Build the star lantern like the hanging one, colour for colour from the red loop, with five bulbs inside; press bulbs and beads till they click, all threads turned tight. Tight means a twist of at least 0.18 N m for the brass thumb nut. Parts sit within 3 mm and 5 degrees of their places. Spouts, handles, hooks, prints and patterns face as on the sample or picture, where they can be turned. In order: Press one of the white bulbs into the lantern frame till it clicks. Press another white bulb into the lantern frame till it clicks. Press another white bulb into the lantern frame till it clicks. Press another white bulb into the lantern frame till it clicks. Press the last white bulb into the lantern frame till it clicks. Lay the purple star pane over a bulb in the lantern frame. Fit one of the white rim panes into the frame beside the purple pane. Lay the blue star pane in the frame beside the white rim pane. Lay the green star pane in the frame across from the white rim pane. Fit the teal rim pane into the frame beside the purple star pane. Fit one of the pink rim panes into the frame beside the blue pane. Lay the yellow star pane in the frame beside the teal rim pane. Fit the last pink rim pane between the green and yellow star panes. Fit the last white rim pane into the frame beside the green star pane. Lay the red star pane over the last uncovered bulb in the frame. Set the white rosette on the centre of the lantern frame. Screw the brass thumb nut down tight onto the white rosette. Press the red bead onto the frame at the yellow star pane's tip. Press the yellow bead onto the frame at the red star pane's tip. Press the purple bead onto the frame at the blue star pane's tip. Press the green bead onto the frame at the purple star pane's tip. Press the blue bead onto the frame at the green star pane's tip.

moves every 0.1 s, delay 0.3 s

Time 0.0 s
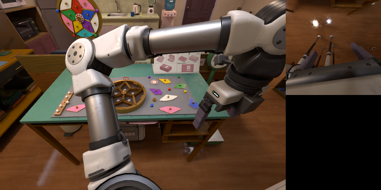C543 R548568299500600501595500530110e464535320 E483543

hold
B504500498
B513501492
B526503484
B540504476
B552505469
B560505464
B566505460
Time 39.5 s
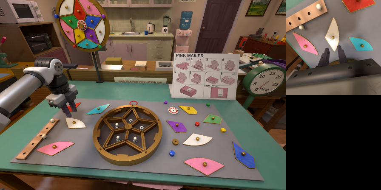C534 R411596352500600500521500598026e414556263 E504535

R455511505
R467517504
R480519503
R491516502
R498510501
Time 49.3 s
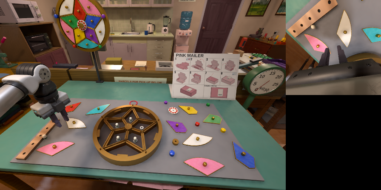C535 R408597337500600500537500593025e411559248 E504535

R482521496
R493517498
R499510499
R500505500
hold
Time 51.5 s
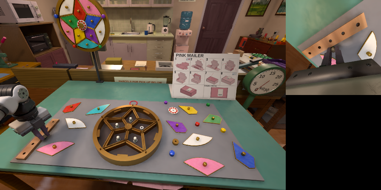C535 R387612331499600500537501593013e409568244 E504535

R500493500
R501485500
R504471501500502500500
R510462501500504500500
R526463503500508500500
R542471505500511500500e506474499
R552483507500512500500e507472498
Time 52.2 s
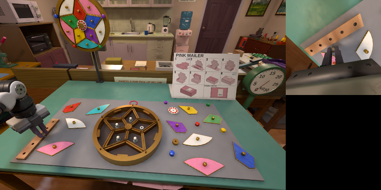C535 R387607331499600500538501592011e410565245 E504535

R556492507500512499500e505481501
R558498507500513499500e503491505
R558500507500513499500
R557500507500513500500
R557499507500513499500
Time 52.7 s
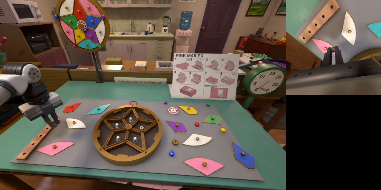C534 R408594334498600500554501584011e412554245 E504535

R557499508500513499500
R558500507500513499500
R558500507500513500500
R557500507500513500500
R557500507499513500500e506501535
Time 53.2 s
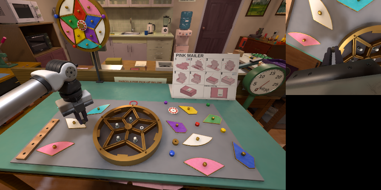C534 R434594337499600500570501572011e413552251 E504535

R557500507500513499500e508501537
R557500508500513499500
R557500507500513500500
R556502507500513500500
R553504506500512500500
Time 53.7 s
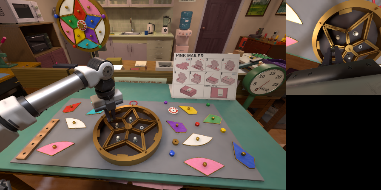C535 R466594341499600500585501552011e416551267 E504535

R542509505500509499500
R530514504500505499500
R515515502500502499500
R506513501
R500508500
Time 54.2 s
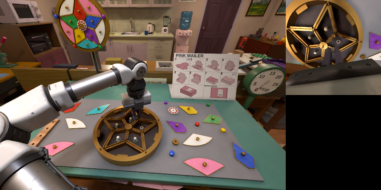C535 R492596344498600500594501533011e424549286 E504535

hold
R500501500
R500501500
hold
hold
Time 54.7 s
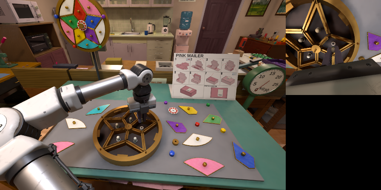C535 R496601345499600500595501531011e425551289 E504535

hold
R500508500
R500516500
R500521500
R500519500
R500517500
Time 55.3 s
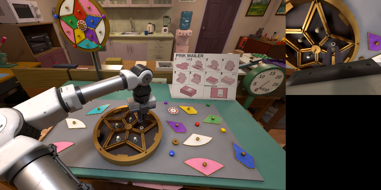C534 R496602345499600500595501531011e425551289 E504535

R500514500e499503500
R500513500
R500513500
R500516500
R500518500
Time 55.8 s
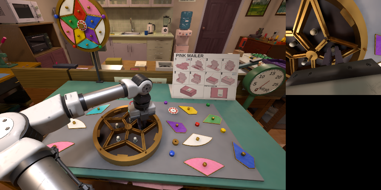C535 R496612345499600500595501531011e424555290 E504535

R500510500
R500501500
R500498500
hold
hold
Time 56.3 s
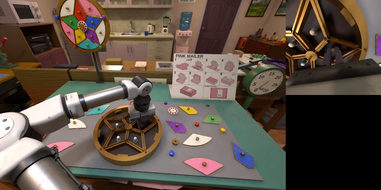C534 R496612346499600501595500531012e424555290 E504535

hold
hold
R500498500500500500510
R500498500500500500507
hold
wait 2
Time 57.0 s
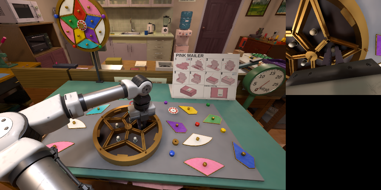C535 R496612345499600501595501531012e424555289 E504535

hold
R500497500
R500491500
R501480501500501500500
R504469501
R515467501500503500500
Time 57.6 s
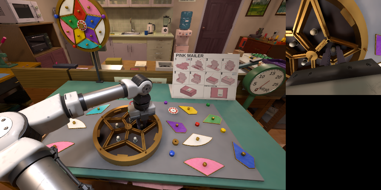C535 R496611345499600501595501531019e424554289 E504535

R531476502500505500500
R545488504500508500505
R552495506500510500500
R554499505500511500500
R555502505500511500500e537509541
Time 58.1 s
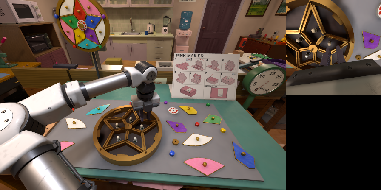C534 R502598346499600501596500527019e429549293 E504535

R553507505500510500500e537514539
R549513505500510500500
R538518504500508500500
R525523502500506499500
R513523501500504499500
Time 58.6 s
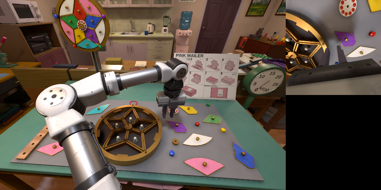C535 R529598348499600501600501510024e446550312 E504535

R504518500
R501510500
hold
R500501500
hold
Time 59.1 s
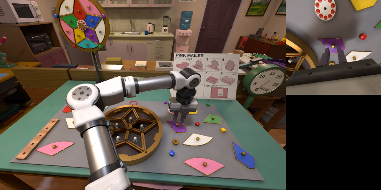C535 R541608349499600500600501500024e455554320 E504535

hold
R500500500
R500501500
R500507500
R500512500
R500514499
R500511499
